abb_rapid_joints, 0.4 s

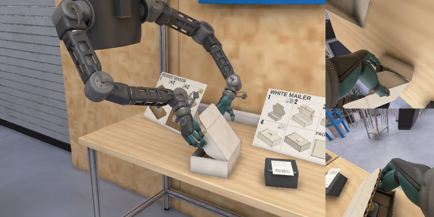R joints 36 9 -80 77 -6 -81 162, 527 25 144, 52 39 -75, 36 -90 -22, 0, tips 15 38 124, 21 52 125, 4 53 125, -13 47 122. L joints 41 61 -82 81 -55 47 -30, 465 282 137, 58 -67 -46, 75 23 62, 84, tips 15 3 124, 21 -97 125, 4 -97 125, -12 -97 122. Torso joints 606. Base. Camera 1344 -1138 758, -63 71 -31, 75 66 -2
T_ROB_R: MoveAbsJ [35.6,8.9,-79.7,77.1,-5.9,-80.5,162.5], vmax, fine, tool0;
T_ROB_R: g_MoveTo 0.0;
T_ROB_R: Set_thumb [15.4,38.4,124.2];
T_ROB_R: Set_index [21.1,51.9,125.4];
T_ROB_R: Set_middle [3.8,52.5,125.2];
T_ROB_R: Set_ring [-12.9,47.0,121.7];
T_ROB_L: MoveAbsJ [41.2,60.7,-81.6,80.8,-54.6,46.7,-29.8], vmax, fine, tool0;
T_ROB_L: g_MoveTo 84.3;
T_ROB_L: Set_thumb [15.2,2.7,124.0];
T_ROB_L: Set_index [20.5,-96.6,125.1];
T_ROB_L: Set_middle [4.5,-96.6,125.1];
T_ROB_L: Set_ring [-12.4,-96.9,121.6];
Set_torso [606.5];
Set_base [0.0,0.0,0.0];

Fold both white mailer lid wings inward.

T_ROB_R: MoveAbsJ [35.6,8.7,-79.7,76.8,-5.8,-80.4,162.4], vmax, fine, tool0;
T_ROB_R: Set_thumb [15.4,50.4,120.2];
T_ROB_R: Set_index [20.6,45.0,123.1];
T_ROB_R: Set_middle [4.3,48.7,122.9];
T_ROB_R: Set_ring [-12.8,46.5,121.4];
T_ROB_L: MoveAbsJ [42.3,56.6,-82.3,78.3,-56.1,45.5,-26.1], vmax, fine, tool0;
T_ROB_L: Set_thumb [15.2,2.5,124.0];
T_ROB_L: Set_index [20.5,-96.6,124.8];
T_ROB_L: Set_middle [4.5,-96.8,125.1];
T_ROB_L: Set_ring [-12.3,-96.5,121.5];
